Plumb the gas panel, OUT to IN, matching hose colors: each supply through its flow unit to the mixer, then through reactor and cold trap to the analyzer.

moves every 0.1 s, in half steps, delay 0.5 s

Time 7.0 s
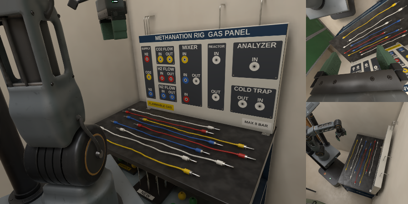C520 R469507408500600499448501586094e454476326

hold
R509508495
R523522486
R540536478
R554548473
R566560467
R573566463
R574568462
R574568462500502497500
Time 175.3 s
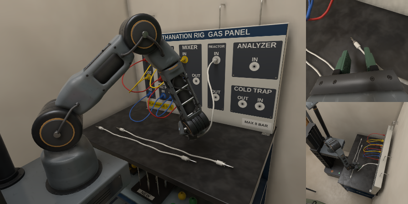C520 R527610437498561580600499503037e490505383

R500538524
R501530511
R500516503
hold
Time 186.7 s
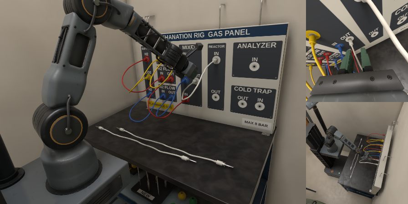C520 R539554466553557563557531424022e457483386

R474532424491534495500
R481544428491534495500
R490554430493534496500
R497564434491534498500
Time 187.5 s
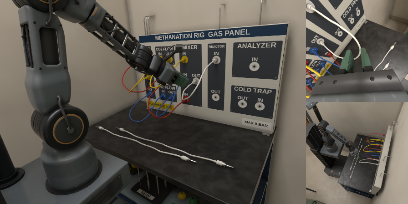C520 R525555431579557520512517402022e439476370

R523588456490534502500
R524590463490534502500
R528590468492534501500
R529586473493532499500
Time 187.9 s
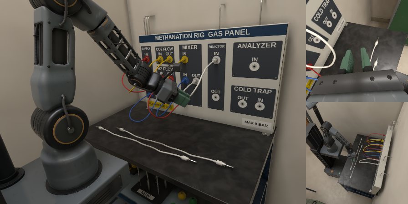C520 R525571417582557494486510401022e446478379

R528578480496530499500
R526564485497524497500
R521548492498518496500
R511530496500512497500
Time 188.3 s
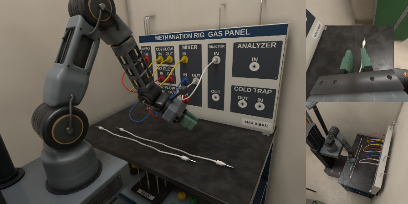C520 R530590407577556469461502408022e463488393

R504512498
hold
hold
hold
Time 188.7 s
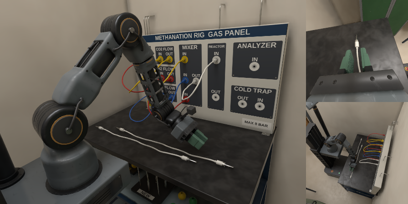C520 R537607402568554450442499419022e477503403

hold
R527506484500498500500
R553516469502496501500
R553526467
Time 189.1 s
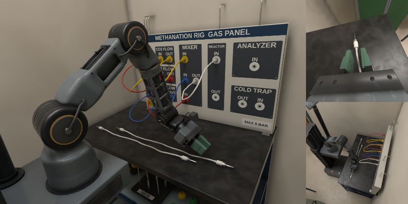C520 R538611401566553447437500422022e480507405

R536532473
R520532486
R511528494
R505516497
hold
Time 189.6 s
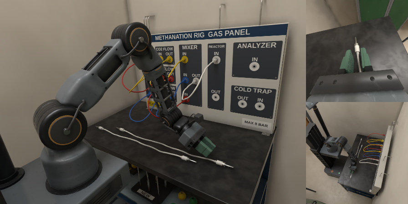C520 R544613398567553448438500421022e483509403

hold
R498502499500500500478
hold
hold
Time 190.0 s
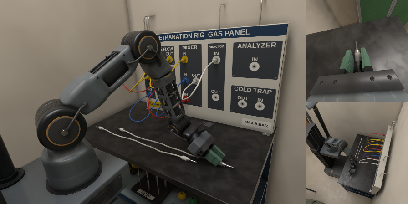C520 R550620394567554448439500421022e489515401

hold
hold
hold
hold
hold
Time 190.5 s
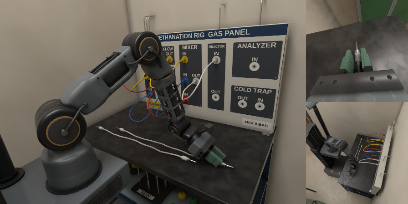C520 R550620394567553448439500421021e489515401

R506484502500498500500
R514462505500496497500
R536446507498490493500
R560442513494482489500
R576440519489478485500
R584442523489474482500
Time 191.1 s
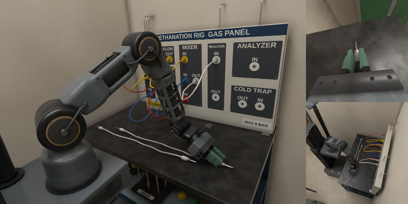C520 R549620394567553448439500421015e489515401

R585446527487472481500
R583452527485472481500
R576460529485472481500
R570466529485472481500
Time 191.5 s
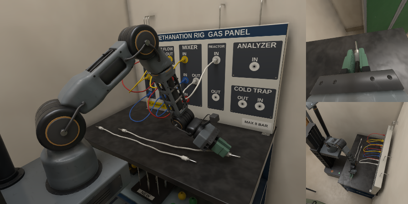C520 R557610396573549453445501416015e488510398

R566470531483472483500
R560474529482472484500
R555476519479474484500
R550474509478476486500
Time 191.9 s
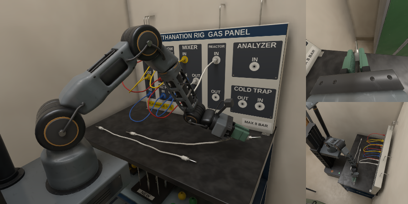C520 R576598401587534465463498407015e490511395

R543470493474478488500
R539466476470482489500
R530464463470486492500
R520466462469486496500
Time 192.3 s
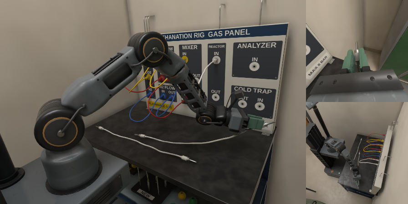C520 R591591407596519480482489402015e494516394

R510474477467484501500
R504486495470482503500
R498498517473480506500
R492508533474478509500
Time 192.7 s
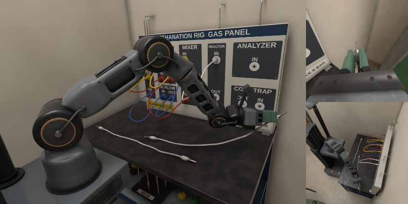C520 R601585406600507494496471405015e498518389

R487514545475476510500
R485518551476474509500
R482524554478474510500
R481528558478474510500
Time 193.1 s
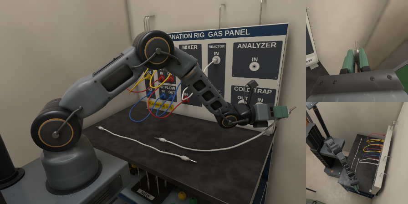C520 R604579401600506505507449414015e498514382

R480528562476474509500
R480528562476474509500
R484526561479478508500
R490522557482480508500
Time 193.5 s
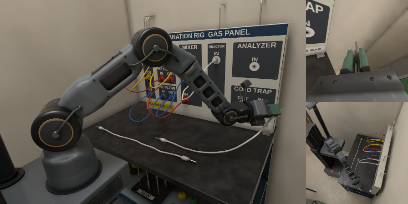C520 R601582410597515521525435429015e497513383

R499516547488486505500
R507508535493492502500
R505504518
R500502506
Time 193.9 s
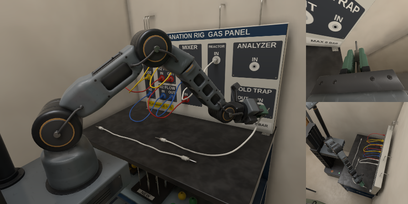C520 R597588423590527535543426448015e496514386

hold
hold
R508500515
R515500529
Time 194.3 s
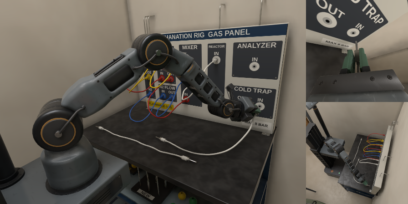C520 R597592434584534542550423461015e497517389

R516500530
R516500522
R518498521500500500500
R520500526
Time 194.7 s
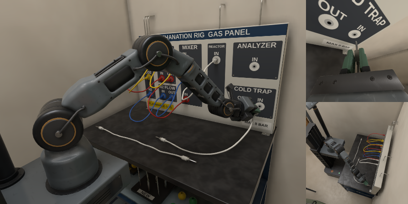C520 R597592435584534542551423461015e497517390

R522498530
R522498530
R519498533
R513498525501498498500
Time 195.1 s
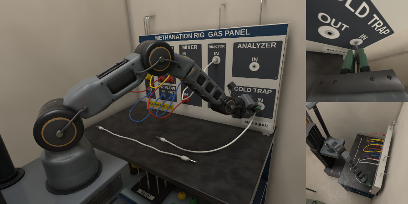C520 R601592441584534542551423461015e498522393

R510498519
hold
R510498519
hold
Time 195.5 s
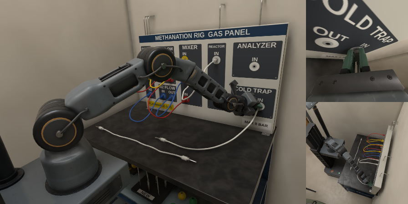C520 R605592445584535541551423461015e499526395

R508498518
R504500511
R497500503
R496500502
R496500502
R496500502
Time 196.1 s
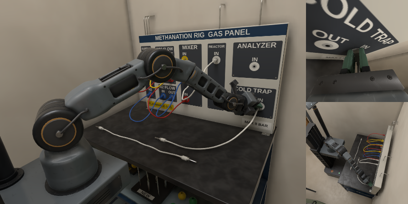C520 R605592446584536540551424461015e499527395

hold
R500500500500500500500
hold
hold
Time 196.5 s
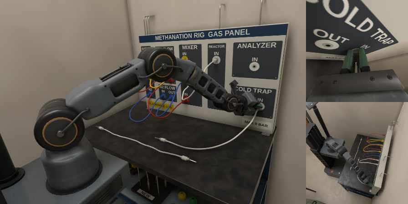C520 R605592446584535541551423461015e499527395

hold
R499500502500500500513
hold
hold
hold
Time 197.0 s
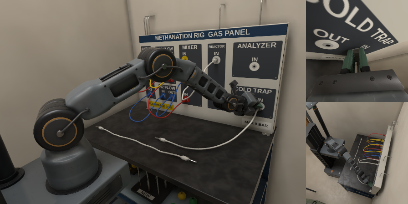C520 R605592446584535541551423461015e499527395

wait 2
R498498499
R485492492
R468484488499500502500
R455472485493502508500
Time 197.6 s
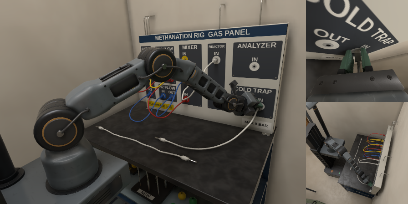C520 R605592446584535541551423461027e499527395

R451462481485504514500
R456456483480502520500
R464458490479498527500
R466464497482490530500
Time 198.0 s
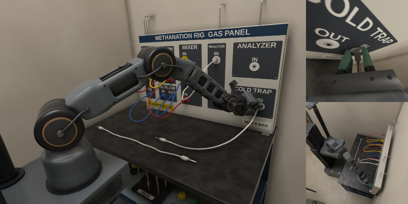C520 R603592445584535541551423461028e499525395

R466468497488486529500
R464472487493484529500
R462476483499478528500
R457482479503474527500
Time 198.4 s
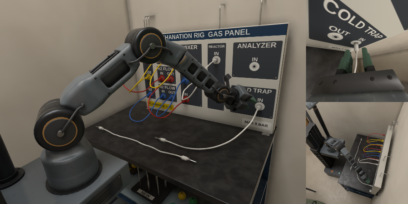C520 R593584441581546536557425467028e491511392

R451490471505474525500
R442498466506472524500
R434504461506470521500
R425512458506470521500
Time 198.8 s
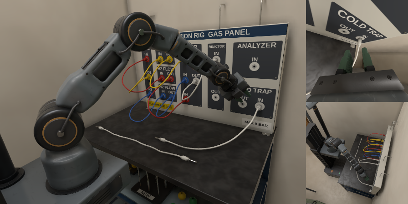C520 R586577439566566537575437480028e486502389

R416518459506470521500
R409524461505470518500
R406526465508470518500
R403532474508470518500
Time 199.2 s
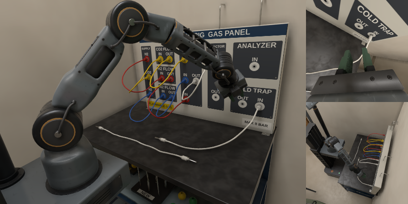C520 R575574433543575550588453495028e483497382

R405538481507470519500
R410542490508470521500
R413544499510470522500
R417550507509472524500
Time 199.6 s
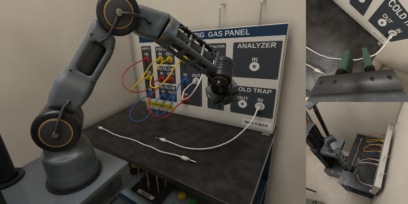C520 R556577425520577561593465514028e478492376

R422554514507472522500
R429556520507472522500
R435560526506472524500
R444560531504472520500
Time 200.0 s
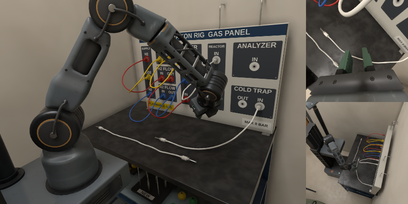C520 R536584421494573569592476532028e477490373

R455560533503476518500
R467552529501480514500
R477540523501484508500
R488522514502492504500
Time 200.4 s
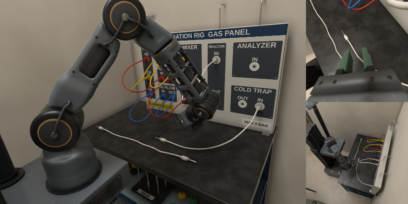C520 R518595424468565569586489550028e484496376

R496508505
R500500500500500500500
hold
hold
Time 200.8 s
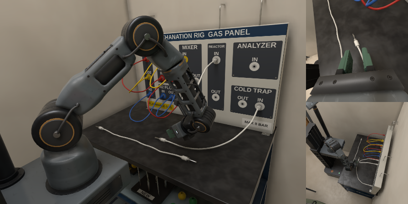C520 R508608430447557563576499565028e492507384

hold
R483510522502500501500
R465520543503498503500
R460528542503498503500
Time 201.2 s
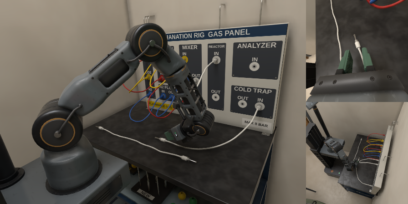C520 R506611432443556561573500568028e494510386

R470532532503500503500
R480532520
R491528511
R497516503
hold
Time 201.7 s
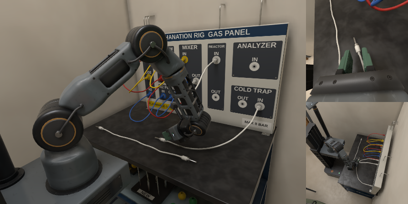C520 R503613437442554561573500569028e493512390

hold
R500502500498500499472
hold
hold
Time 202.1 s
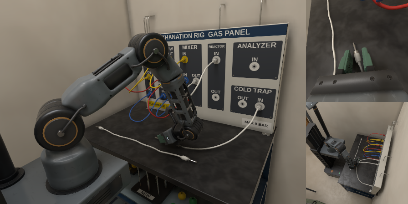C520 R498620442442553562573500569028e494517394

hold
hold
hold
hold
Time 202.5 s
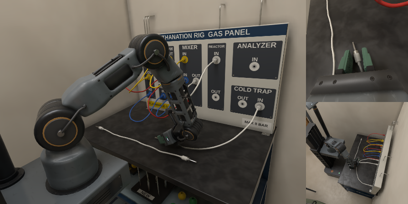C520 R498620442442553562573500569028e494517395

hold
hold
hold
R501480498502502501500
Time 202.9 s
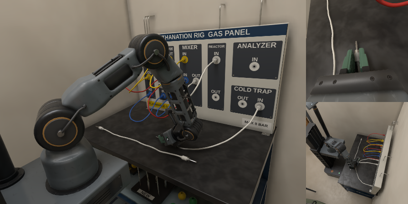C520 R498620442442553561573500569015e494517395

R501460493500504503500
R498448477502514507500
R499446462504524511500
R507452456504530511500
R516462458502534513500
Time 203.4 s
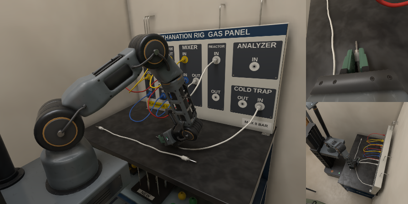C520 R498620442442553561573500569014e494517395

R526472464504534514500
R536480471502534515500
R547488480501532517500
R557494489501532517500
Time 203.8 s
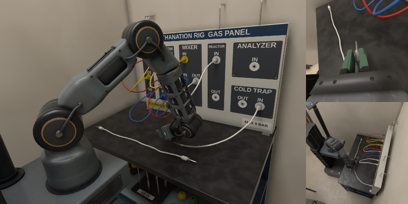C520 R498609436448549570581504558014e491508389

R568498498500532518500
R573500508501532520500
R579500519501532520500
R583498527500532521500
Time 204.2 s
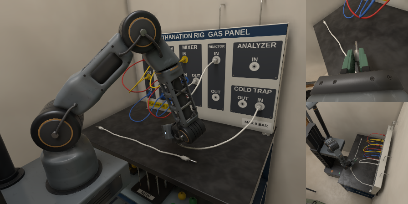C520 R504603429463543583593513535014e490503379

R579494534500530521500
R574490540499530520500
R567484545499532520500
R559480551499532520500
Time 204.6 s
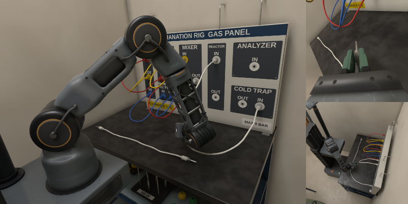C520 R520603429478538590596526512014e494507376

R552474553497532519500
R546470554496532520500
R544468557497532521500
R542466558500530518500
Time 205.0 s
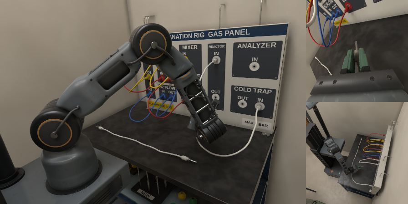C520 R537601437493536593590542490014e496511379

R541466557501528517500
R538470554501524514500
R531480546501516508500
R524490534502508504500
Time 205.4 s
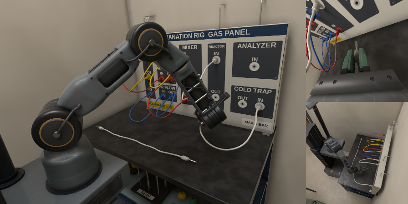C520 R548595448510539592578555468014e494510384

R514496517
hold
hold
hold
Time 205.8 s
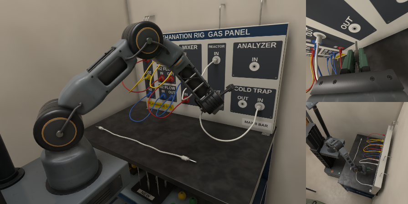C520 R557589461523540589563563455014e491509390

hold
R508500509499500502500
R517500520497502503500
R517500523
R516498522
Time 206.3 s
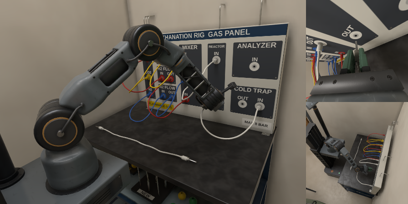C520 R560588464524540588561564454014e491511392

R517500523
R520500526
R522500527
R523500531
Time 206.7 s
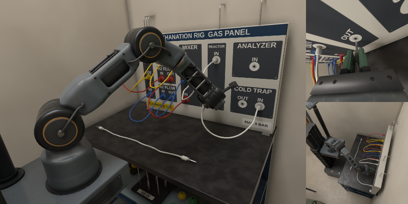C520 R562588467524541588560565453014e492512393

R522498530
R520498528
hold
hold
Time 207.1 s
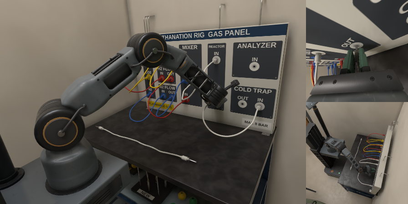C520 R566588471524541588560565453014e494516395

R505498507
R498498499
R497498497501502498500
hold
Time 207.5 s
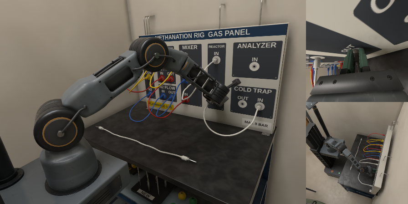C520 R568588474523542587560565453014e495519397

hold
R500500500
hold
hold
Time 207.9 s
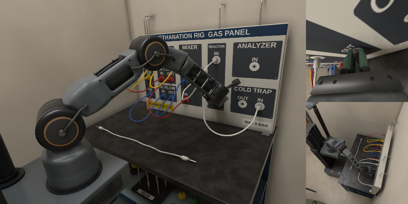C520 R568588474524542587560564452014e494518397

hold
R498500499500500500518
hold
hold
hold
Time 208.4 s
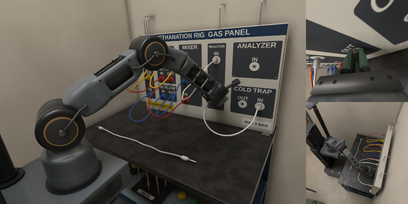C520 R568588474525542587560564452014e494518397

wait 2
R498496493
R495486475
R497480455496506502500
R500482436490514505500
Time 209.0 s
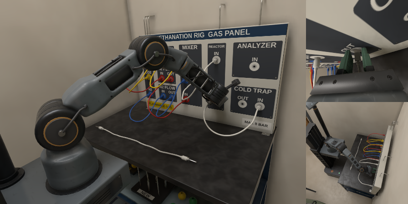C520 R567588474525542587560564452030e494518397

R504486429486522507500
R507494429483528507500
R507500432481530507500
R505502433481532507500
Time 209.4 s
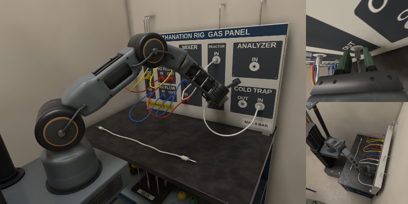C520 R567586470525542587560564452032e494516395

R504502435481532507500
R503504436482532508500
R500506436481532507500
R494506437482532505500
